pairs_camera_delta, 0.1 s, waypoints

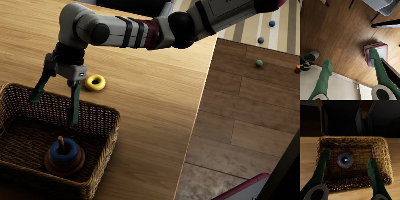R -222 20 817, -34 90 28, -85 -42 31, 100. L 196 485 506, -5 66 75, -48 -68 56, 100. Camera 871, 5 -66 -75

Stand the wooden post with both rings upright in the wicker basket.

done
